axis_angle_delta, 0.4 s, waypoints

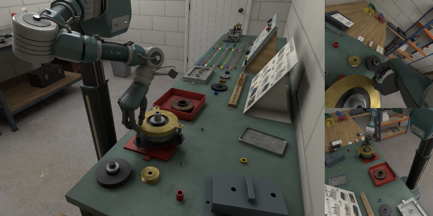R 381 -344 122, 0 0 -100, -20 -98 0, 15, tips 15 32 124, 24 61 125, 6 62 125, -10 43 56, -22 41 51. Base. Camera 713 -849 534, -37 78 -51, 91 42 -2

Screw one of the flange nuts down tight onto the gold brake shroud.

position: -0.1 -0.1 0.1; rotation: 0.00 0.00 1.00 40.4; gripper: 2.1; thumb: 0.0 -0.3 0.0; index: 0.0 0.5 0.0; middle: 0.0 0.3 0.0; ring: 0.0 -0.4 0.7; little: 0.0 -0.2 0.6
base: 0.0 0.0 0.0
